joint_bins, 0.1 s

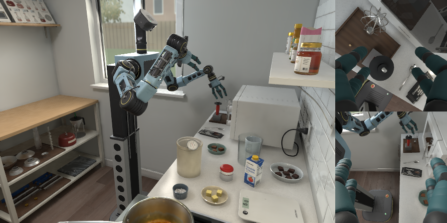R joints 54 46 -15 116 124 -90 71, 364 -106 501, -11 87 -48, 99 6 -12, 112, tips 19 -66 131, 19 66 131, -19 66 131, -19 -66 131. L joints -7 42 27 113 -130 88 -52, 459 458 198, 50 -3 -87, 55 -76 35, 69, tips 19 43 131, 19 -43 131, -19 -42 131, -19 42 131. Torso joints 887. Base. Camera 738 -1212 650, -37 87 -33, 92 39 -1

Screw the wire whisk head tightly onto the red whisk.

128 128 128 128 128 128 128 255 128 128 128 128 128 128 128 128 128 128 128 128 143 129 119 116 122 136 162 158 128 128 128 128 128 128 128 128 128 128 128 128 128 128 128 128
